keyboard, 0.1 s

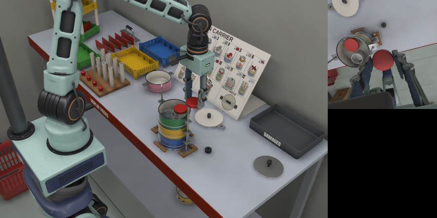R 100 735 968, 1 100 1, 62 0 -78, 49. Base. Camera 1011, 0 63 78, 100 0 0

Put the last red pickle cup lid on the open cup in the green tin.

> a17 r1 w14 x10
